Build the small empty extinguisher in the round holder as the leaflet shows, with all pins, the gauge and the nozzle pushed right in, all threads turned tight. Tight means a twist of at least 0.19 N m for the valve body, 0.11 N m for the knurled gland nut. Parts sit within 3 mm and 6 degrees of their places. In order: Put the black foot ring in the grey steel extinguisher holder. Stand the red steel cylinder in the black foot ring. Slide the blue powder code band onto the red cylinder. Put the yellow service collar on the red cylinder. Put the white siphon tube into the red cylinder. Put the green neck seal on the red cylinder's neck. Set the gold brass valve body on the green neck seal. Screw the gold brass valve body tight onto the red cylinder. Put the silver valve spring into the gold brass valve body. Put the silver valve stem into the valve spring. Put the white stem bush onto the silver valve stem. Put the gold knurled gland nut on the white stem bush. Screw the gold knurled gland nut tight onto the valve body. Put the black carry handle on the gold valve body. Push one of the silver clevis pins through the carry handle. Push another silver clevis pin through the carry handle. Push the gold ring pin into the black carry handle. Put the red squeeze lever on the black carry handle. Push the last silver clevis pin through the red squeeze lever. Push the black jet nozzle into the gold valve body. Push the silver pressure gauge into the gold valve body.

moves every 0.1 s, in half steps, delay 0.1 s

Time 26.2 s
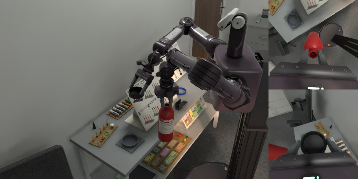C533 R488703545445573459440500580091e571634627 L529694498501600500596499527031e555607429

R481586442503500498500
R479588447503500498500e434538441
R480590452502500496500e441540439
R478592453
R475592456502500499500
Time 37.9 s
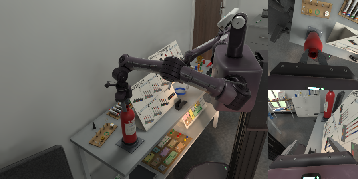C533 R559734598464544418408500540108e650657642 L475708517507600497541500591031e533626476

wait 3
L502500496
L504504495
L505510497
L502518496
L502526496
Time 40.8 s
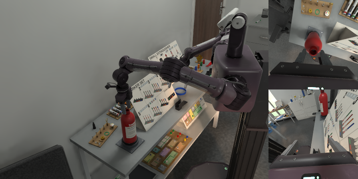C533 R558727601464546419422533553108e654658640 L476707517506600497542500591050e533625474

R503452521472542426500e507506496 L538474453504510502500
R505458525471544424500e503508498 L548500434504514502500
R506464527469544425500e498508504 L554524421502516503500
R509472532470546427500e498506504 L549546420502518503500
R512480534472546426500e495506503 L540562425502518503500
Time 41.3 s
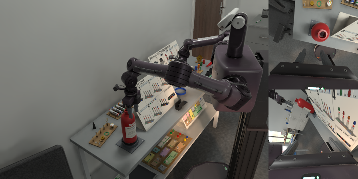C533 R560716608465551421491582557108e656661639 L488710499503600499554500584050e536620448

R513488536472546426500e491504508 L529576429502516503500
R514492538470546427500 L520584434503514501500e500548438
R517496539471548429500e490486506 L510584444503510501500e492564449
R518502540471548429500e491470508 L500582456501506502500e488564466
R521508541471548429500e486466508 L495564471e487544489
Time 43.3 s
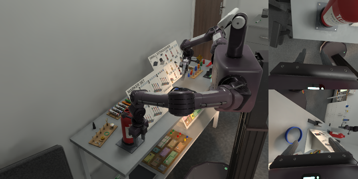C533 R578742652467557424472418451108e631656648 L492738482501600500563500578050e535637430

R507544512468552431500
R505544509468550431500
R500542504469550433500e464526502
R496542500469550433500e478518498
R494538494467552434500
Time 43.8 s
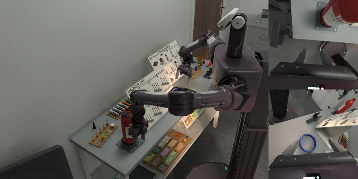C533 R578754654468556423416446496108e622663649 L491738482501600500563500578050e535637430

R491538489470550434500
R491530489475540443500
R490522490479530459500e474528494
R493512492489518476500e486518496
R502504495497508490500
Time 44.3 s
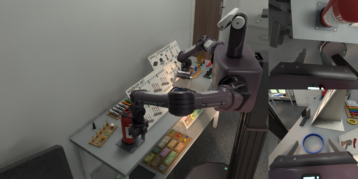C533 R575763652468554423407499538108e616672647 L491738482501600500563500578050e535637430

hold
R501498497500500500500
hold
hold
hold
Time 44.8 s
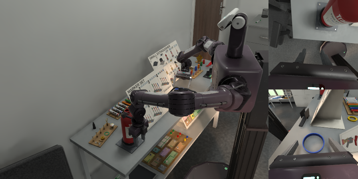C533 R575763652467554423408500539108e615673647 L492738482501600500563500578050e536637430

hold
R503496494
L500498500
hold
L501500497
hold
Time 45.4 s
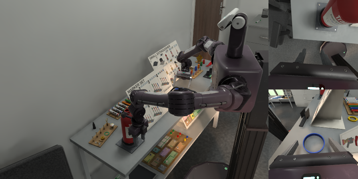C533 R575763652467555423408500539108e616673647 L491738482501600500563500578050e535637431

hold
R500502491
R498510488e503506498
R497520483e505512497
R497524483e502518495
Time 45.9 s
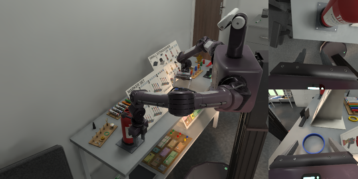C533 R575765651468554423408500539108e617674647 L491738482501600500563500578050e535637430

R496522484
R495518487
R499512489
R501506493
hold
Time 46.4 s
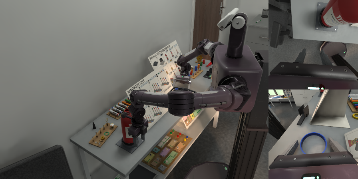C533 R574770648467554423408500539108e616678646 L491738482501600500563500578050e535637431

hold
hold
R502496496500500500460
R502496496500500500460
R501498497500500500460
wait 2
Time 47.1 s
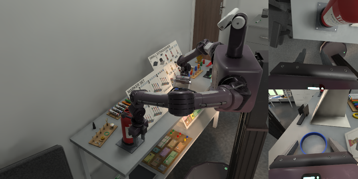C533 R574770648468554423408500539108e616678646 L491738482501600500563500578050e535637431

R502498496500502500460
R502498496500502500490
R502498496500500500490
R502494496500500500490
R502486495
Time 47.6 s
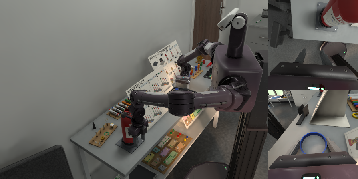C533 R574770648467554423408500539091e616678646 L491738482501600500563500578050e535637431

R503474498
R507456505
R509438511
R506424515501498502500e519440510
R503414510e525438507
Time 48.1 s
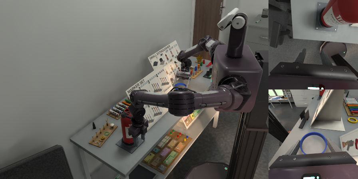C533 R574759651467555423408500539091e620672647 L491738482501600500563500578050e535637431

R495406496501498506500e540438502
R485404481504492516500
R477404467511484531500
R469410458518476547500
R464418452524468562500
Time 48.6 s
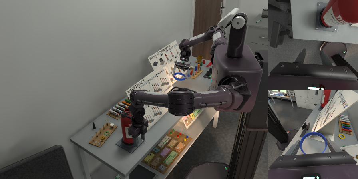C533 R570734647465553423406481530091e633653647 L491738482501600500563500578050e535637430

R460420449529464571500
R457420444530464573500
R455422440531464575500
R453424437532466574500
R452424435533470571500
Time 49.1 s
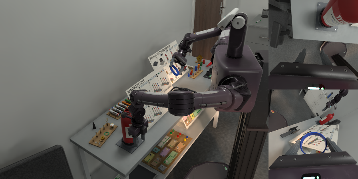C533 R557711630456546423444419484091e651645640 L491738482501600500563500578050e535637431

R451426434533474566500
R450428432535474565500e519500489
R450430432535476563500e508498493
R449432430536478560500e503502498
R449434430539478561500e498508504
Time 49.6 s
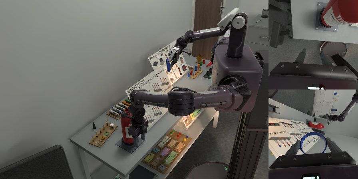C533 R543692612447541425507414449091e657645637 L491738482501600500563500578050e535637431

R448436428538478559500e485512511
R448436428539480556500e477512516
R447438427540480555500
R449438426543480556500
R449442426544482553500
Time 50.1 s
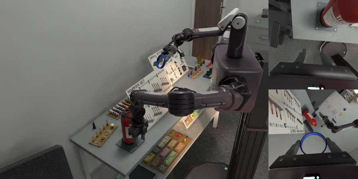C533 R530676594442537428554451431091e653647640 L491738482501600500563500578050e535637431

R449442426544482553500
R449442426546482552500
R446444425549482550500
R446446425551482549500
R448446424554480550500
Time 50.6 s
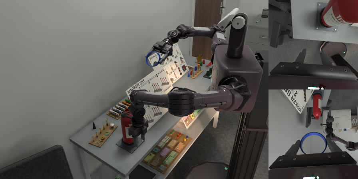C533 R514659571435537433576522438091e626655649 L491738482501600500563500578050e535637431

R447446422555480549500e358516500
R447448422558480550500
R447450422560478549500
R447452422563476547500
R448454424568476547500
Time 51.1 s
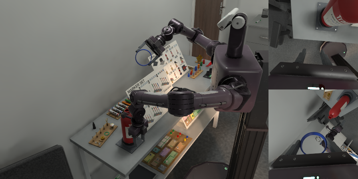C533 R500647552431539439562575477091e595655645 L491738482501600500563500578050e535637431

R451458425570474547500
R451460426572472546500e419432438
R454464434571472545500
R457470440572470542500
R460476445573468539500 L503498501
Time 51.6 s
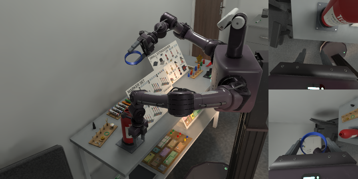C533 R486635530427545449514583553091e567636625 L491738482501600500563500578050e535637430

R464480452574468537500
R469484458574466537500
R473492465573464535500
R477502472571464531500
R483520478563466526500
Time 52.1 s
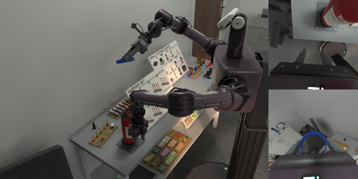C533 R477633518426552458468527591091e562621608 L491738482501600500563500578050e535637430

R488546484548474519500
R492572491530484513500e491512496
R497592499513492507500e490528510
R502602503
R504606502500500500500
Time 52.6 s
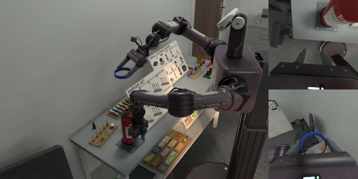C533 R474654515426554461454500589091e559625608 L491738482501600500563499578050e535637430

R504606502
R503606501
R503606501
R504604502
R504604502e489550504
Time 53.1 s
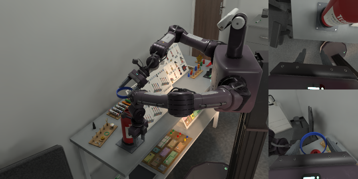C533 R474684515425555462454500589091e556639611 L491738482501600500563500578050e535637430

R503604501e488548500
R504586500e494540501
R505544502
R504510502
hold
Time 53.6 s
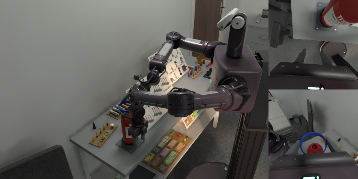C533 R474701515425554462454500589091e554647612 L491738482501600500563500578050e535637430

hold
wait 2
R502498503
hold
hold
R503502501
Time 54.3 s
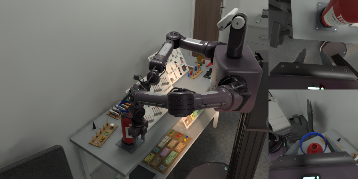C533 R474701516425555462454500589091e554647612 L491738482501600500563499578050e535637430

R503532501
R503560501
R501554502
R502534503
R504518502
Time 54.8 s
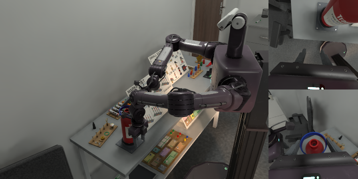C533 R474711516426555462454500589091e554652612 L491738482501600500563499578050e535637430

hold
R503500501
hold
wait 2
R504504502
R504508502
